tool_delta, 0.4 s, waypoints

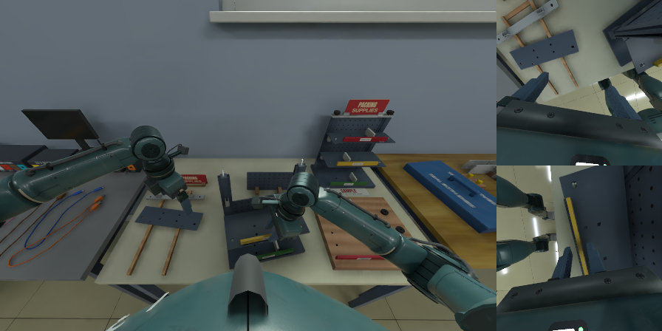R 69 491 242, -26 97 0, -19 -5 98, 28. L -219 416 305, 0 100 0, 79 0 -61, 110. Base. Head 0 42. Camera 641, 0 67 74, 100 0 0

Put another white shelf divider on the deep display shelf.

R448491450501495530500 L500500500499500500500 B499500500
